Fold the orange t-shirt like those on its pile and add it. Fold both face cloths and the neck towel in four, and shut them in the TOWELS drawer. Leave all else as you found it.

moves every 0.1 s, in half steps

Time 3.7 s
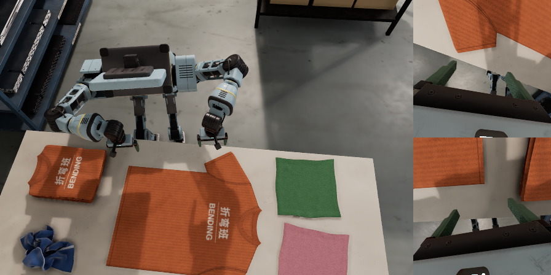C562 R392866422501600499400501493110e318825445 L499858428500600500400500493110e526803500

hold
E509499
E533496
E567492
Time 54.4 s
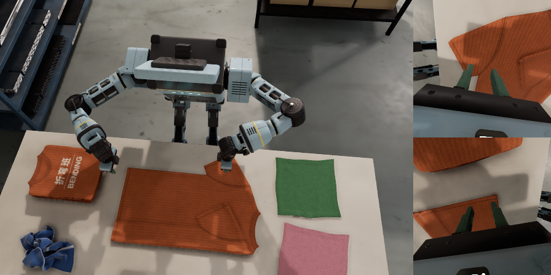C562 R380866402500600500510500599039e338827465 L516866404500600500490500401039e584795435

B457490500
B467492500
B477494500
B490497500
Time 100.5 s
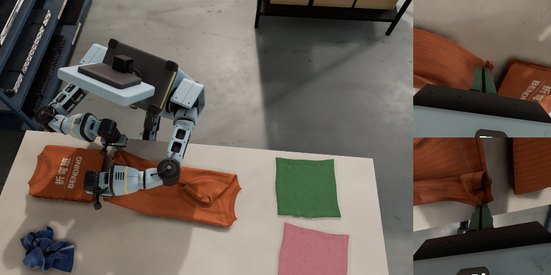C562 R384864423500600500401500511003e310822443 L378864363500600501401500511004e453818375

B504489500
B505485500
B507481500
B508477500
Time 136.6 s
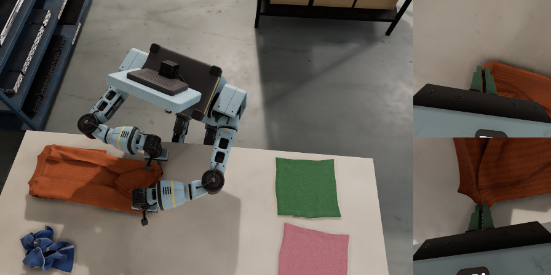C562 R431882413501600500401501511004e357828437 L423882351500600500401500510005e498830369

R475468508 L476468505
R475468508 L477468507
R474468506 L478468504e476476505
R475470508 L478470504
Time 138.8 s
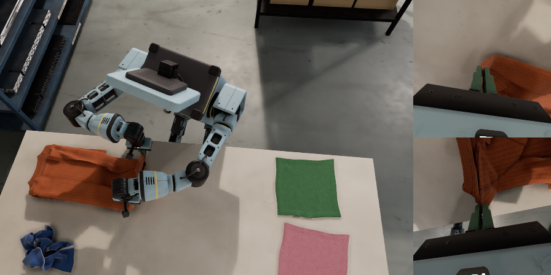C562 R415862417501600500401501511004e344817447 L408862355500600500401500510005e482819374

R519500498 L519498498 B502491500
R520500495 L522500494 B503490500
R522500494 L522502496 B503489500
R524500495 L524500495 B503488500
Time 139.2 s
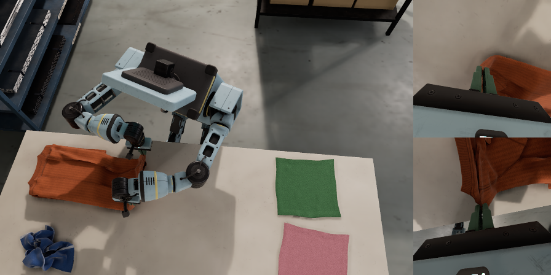C562 R415862417501600500401500511004e343817445 L408862355500600500401500510005e483819373

R529500495 L529500495e528496489 B503486500
R530500494 L530498494 B504485500
R530500494 L530500494 B504485500
R532500493 L531502492 B504485500
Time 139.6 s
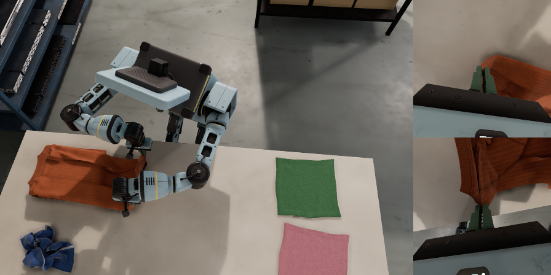C562 R415862417501600500401501511004e342817441 L409862355500600500401500510005e483819372

R532500493 L532500493 B504484499
R532500493 L532498493 B504484499
R530500494e527490482 L530500494 B504484500
R530500494 L530500494 B504485500
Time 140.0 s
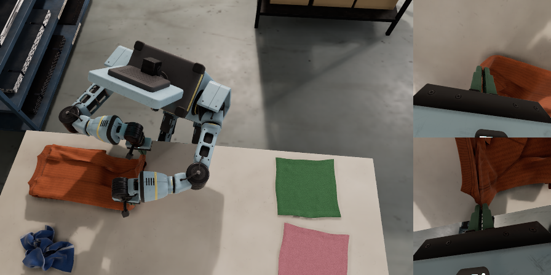C562 R415862417501600500401501511004e341816439 L408862355500600500401500510005e483820372

R530500494 L532500493 B504486500
R528500493 L529500495 B504487500
R526500494 L528500493 B503487500
R524500495 L522500496 B503488500
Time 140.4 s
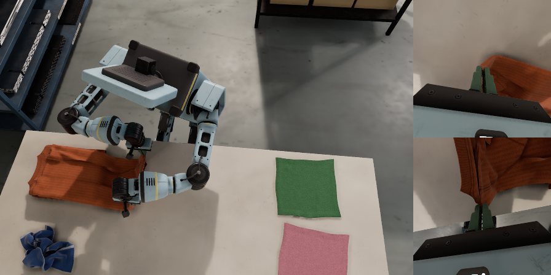C562 R415862417501600500401501511004e340815437 L409862355500600500401500510005e483821372

R521500497 L521500497 B503489500
R518500496 L519500498 B502491500
R515500495 L516500497 B502493500
R513500498 L513500498 B502495500
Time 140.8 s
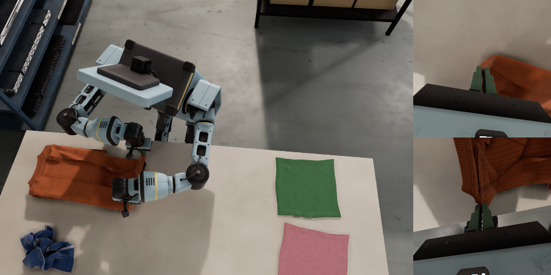C562 R415862417501600500401501511004e340815436 L408862355500600500401500510005e482821372

R508500498 L510500497 B501496500
R504500498
hold
hold
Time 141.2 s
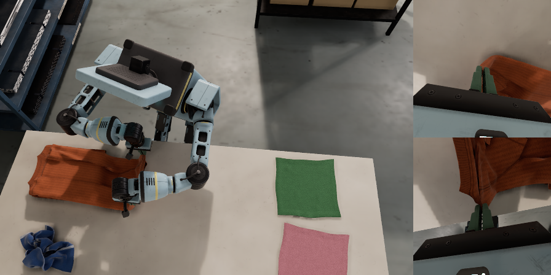C562 R415862417501600500401501511004e340815436 L408862355500600500401500510005e483821372

hold
R500500500
hold
hold
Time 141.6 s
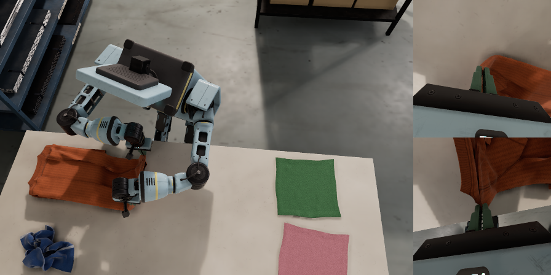C562 R415862417501600500401501511004e340815435 L409862355500600501401500510005e483821372

hold
R496496502 L496496502
R493492503 L493492503
R487488506 L487486506
R482484509 L484482508
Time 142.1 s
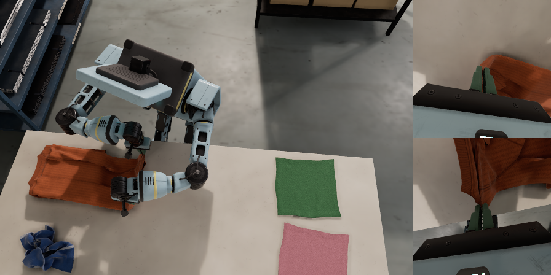C562 R414860418501600500401501511004e339814436 L407861356500600501401500510005e481820372

R478480510 L478478510
R478478510 L477476511
R480478510 L478478510
R483480511501500502500 L483480511
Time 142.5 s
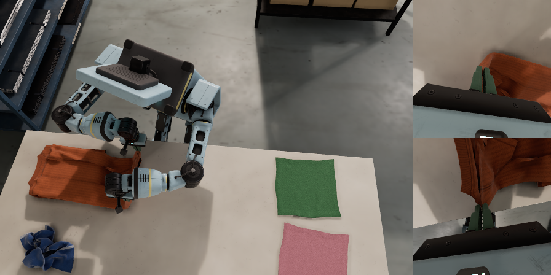C562 R409856420501600500401501511004e334812439 L402856358500600500401500510005e476818373

R486486507 L486486509
R491490504 L489490505
R495496503
hold
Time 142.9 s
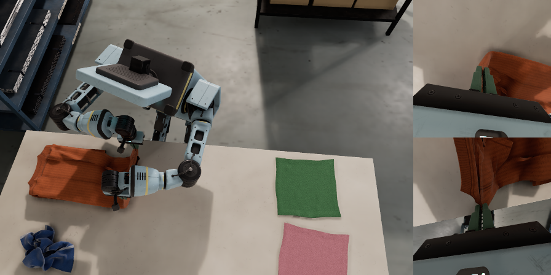C562 R407854421500600500401500511004e333811440 L400854359500600500401500510005e474817373

R500500500
hold
L500498500
B500499500
B501496500
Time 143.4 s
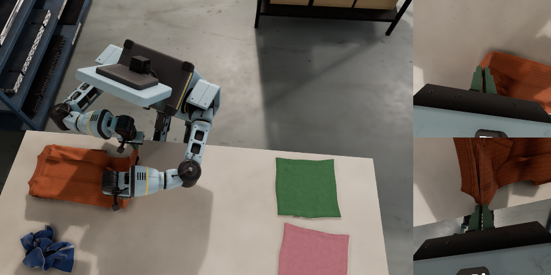C562 R407854421500600500401500511004e332811440 L400853359500600500401500510005e474817373

B503492500
B504489500
B506485500
B507482500
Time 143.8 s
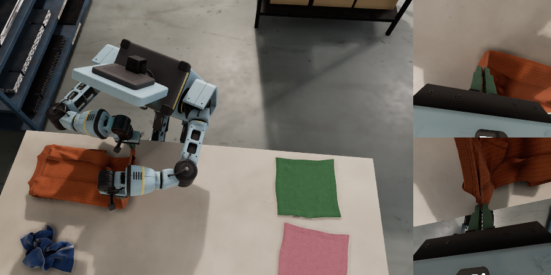C562 R402854422500600500401500511004e328811440 L395853360500600500401500510005e469817374

B507479500
B508476499
B509473499
B511471500
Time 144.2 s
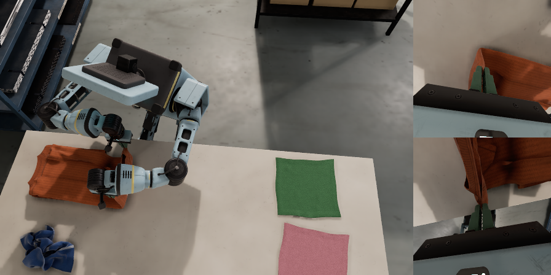C562 R391854423500600500401500511004e317811442 L385853361500600500401500511005e458817375

B511469500
B512467500
B512465499
B513463499
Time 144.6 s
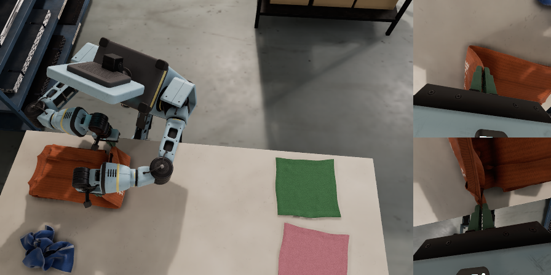C562 R376854425500600500401500511004e302811443 L369853363500600500401500511005e443817377

B513462500
B514462500
B514462499
B514461499
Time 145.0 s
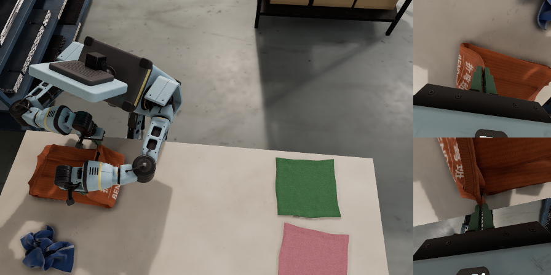C562 R358854427500600500401500511004e284811446 L351853365500600500401500511005e425817379

B514460500
B513462500
B513462500
B513463499
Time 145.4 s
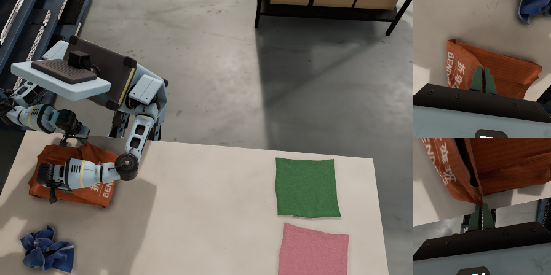C562 R340854429500600500401500511004e266811448 L334853367500600500401500511005e407817381

B512465499
B512467500
B511469500
B510471500
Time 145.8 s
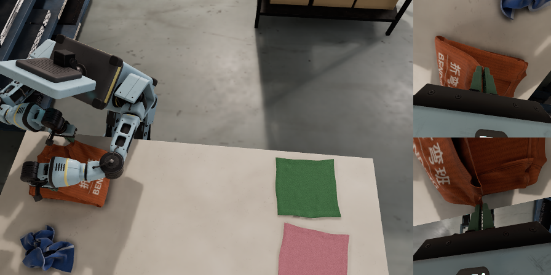C562 R325854431500600500401500511004e251811450 L318853369500600500401500511005e392817383

B509473499
B509476500
B508479500
B507482500
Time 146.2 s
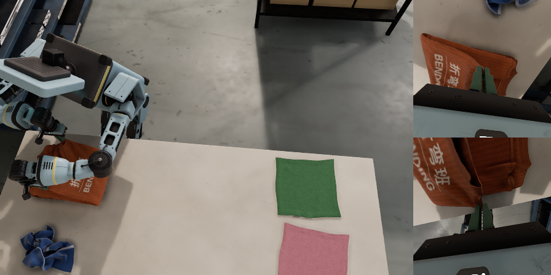C562 R313854432500600500401500511004e239811451 L306853371500600500401500511005e380817384

B505485500
B504488500
B503492500
B502496500
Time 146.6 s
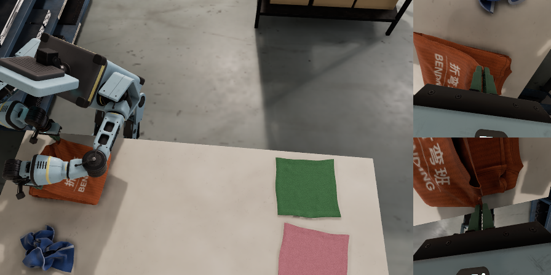C562 R308854433500600500401500511004e234811452 L301853371500600500401500511005e375817385

hold
hold
hold
hold
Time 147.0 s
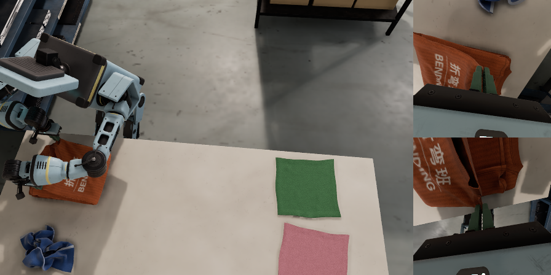C562 R308854433500600500401500511004e234811452 L301853371500600500401500511005e374817385

hold
hold
hold
R496502502 L496502502
R490504503499500498500 L490504503499500498500
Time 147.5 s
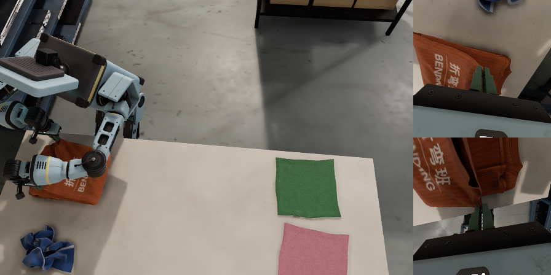C562 R307854433500600500401500511004e233811452 L300854371500600500401500511005e374817385

R485508505500500496500 L484508503500500496500
R479510508499500494500 L480510505499500494500
R475514508499500494500 L477514507499500494500
R473516509499498494500 L473516509499500494500
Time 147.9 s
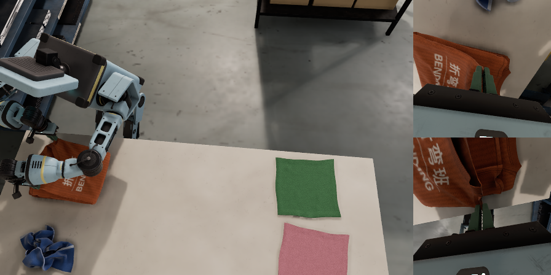C562 R303856434504600500401504512004e228814456 L296856372504600500401504511005e369817386

R473518509499498494500 L472518507499500494500
R473516509499500494500 L474518506499500494500
R475518508501500493500 L474520506499500494500
R476518505499500494500 L476520505497500495500
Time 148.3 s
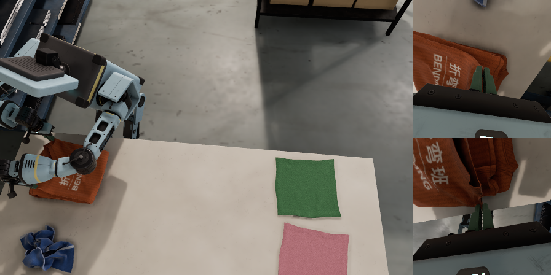C562 R297860436509600499401509511004e220819462 L291860374509600500401509511005e360818389

R476520505499500494500 L475520503497500495500
R476520505499500494500 L475520503499500494500
R476520505498500492500 L476520505498500492500
R478520504498500492500 L477522503498500492500
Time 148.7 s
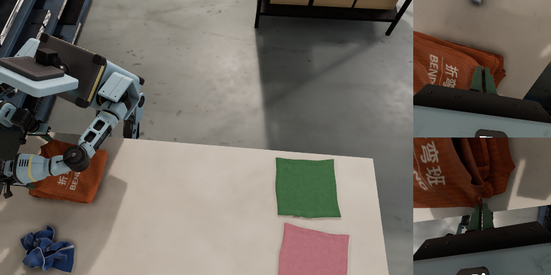C562 R292864437514599498402515511004e214823468 L285864375514599498402514511005e353819392

R477522503500498491500 L477522503498500492500
R479522502500500491500 L479524502498500492500
R479522502500500491500 L479524502498500492500
R479524503498500492500 L479524502498500492500
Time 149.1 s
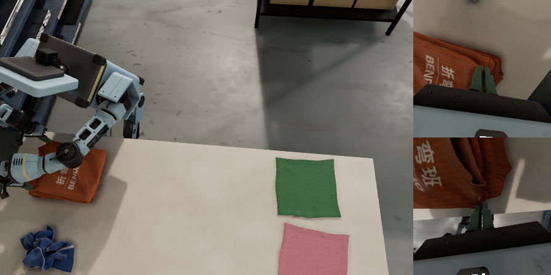C562 R287869437521598498403521510004e209828475 L281869375521598498403521510005e344820397

R479526503498500492500 L479524503498500492500
R481526503500500491500 L481526503500500491500
R483524502501500493500 L482526500498500492500
R486522503499500494500 L484522499499500494500
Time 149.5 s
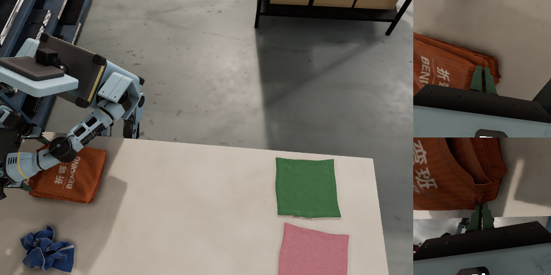C562 R283875438527596497404527510004e205833483 L277875375527596497404527510005e334822405

R489516501 L489516501500500496500
R494510501500500496500 L494510501498500496500
R496504500 L496504500
R498502501 L497502499
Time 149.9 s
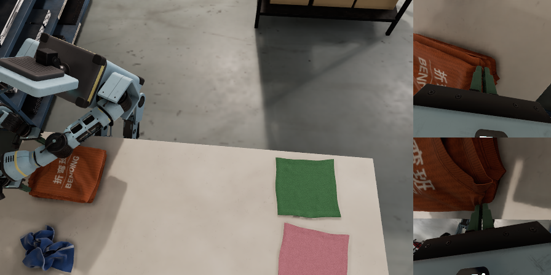C562 R281877438530595497405530510004e204835486 L275877376529596497405530510005e329823410

hold
hold
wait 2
R496500497 L497500499502500504500
R495500494 L494500496503500510500
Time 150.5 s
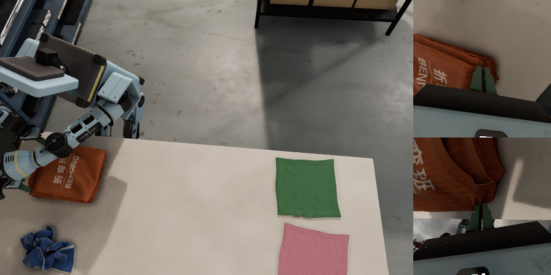C562 R281877438530595497405530510004e204835486 L275877376528596497405529510005e329823410

R492500493 L491502495503500514500
R490500494499500503519 L489502496502500517518
R487500497 L490500498501500515500
R487496500501500502523 L488494499502500513522
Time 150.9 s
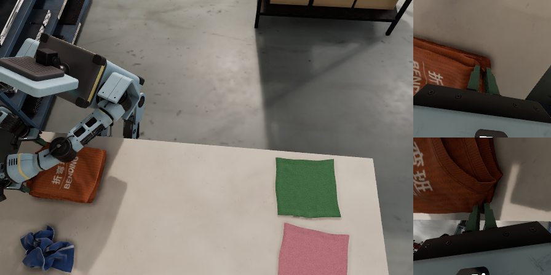C562 R279877437529596497405529510019e203834487 L273877375518598498402518510019e335824404

R479480503502500508500 L489480501502500513500
R472466503502500517500e498462492 L488464499503500514500e523480480
R468464502501500520500 L496460496502500513500
R465466502501500515500 L502464495502500508500
